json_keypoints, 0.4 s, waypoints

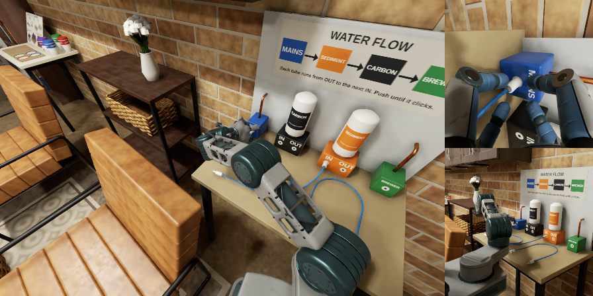R 682 406 66, 86 -15 -48, 20 -76 61, 44, tips 0 -33 157, 29 0 157, 0 30 157, -33 0 157. Base. Camera 12 201 657, 62 32 -72, 46 -89 0
{"arm": {"points": [578.7, 424.6, 123.7, 675.9, 430.4, 46.5, 688.8, 381.6, 85.5], "thumb": [0.0, -33.2, 157.0], "index": [29.1, 0.0, 157.3], "middle": [0.0, 29.6, 157.4], "ring": [-32.7, 0.0, 157.0]}, "base": [0.0, 0.0, 0.000]}

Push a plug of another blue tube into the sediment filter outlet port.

{"arm": {"points": [550.5, 405.1, 173.0, 636.6, 426.1, 86.5, 661.3, 383.0, 122.2], "thumb": [0.0, -30.0, 157.5], "index": [29.5, 0.0, 157.3], "middle": [0.0, 30.1, 157.4], "ring": [-31.0, 0.0, 157.0]}}
